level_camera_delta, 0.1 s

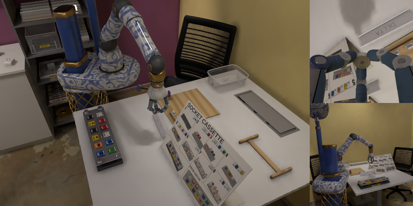R -1 761 859, 0 100 0, 69 0 73, 20, tips 0 -17 146, 16 10 146, -16 9 145. Base. Camera 962, -1 64 77, 100 2 0

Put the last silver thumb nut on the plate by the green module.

R452519461500481500485t500510495i488493493m512495494
